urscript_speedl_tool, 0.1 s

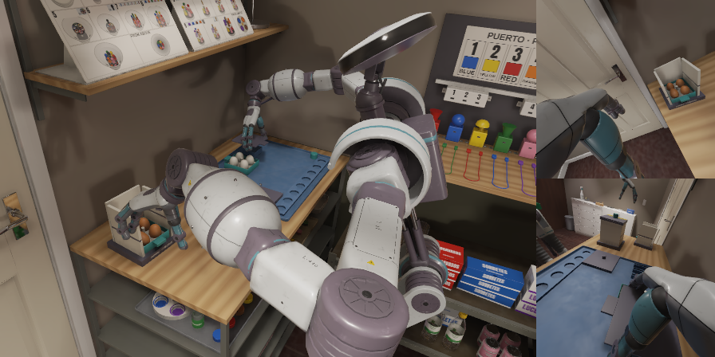R -7 823 1734, 26 95 -14, -51 2 -86, 119, tips 21 -12 152, 30 135 150, 6 128 155. L -240 627 760, -1 100 0, 96 1 -29, 119, tips 22 14 152, 30 -130 154, 6 -130 154. Base. Camera 931, 3 51 86, 100 -5 0

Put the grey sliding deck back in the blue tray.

speedl(in_tool([-0.073, -0.168, 0.068, 0.01, 0.01, -0.03]), a=5) # right
rq_move(23) # right
set_thumb([0.000, 0.000, 0.000]) # right
set_index([0.000, 0.000, 0.000]) # right
set_middle([0.000, 0.000, 0.000]) # right
speedl(in_tool([0.000, 0.000, 0.000, 0.00, 0.00, 0.00]), a=5) # left
rq_move(0) # left
set_thumb([0.000, 0.000, 0.000]) # left
set_index([0.000, 0.000, 0.000]) # left
set_middle([0.000, 0.000, 0.000]) # left
set_base([0.000, 0.000, 0.00])
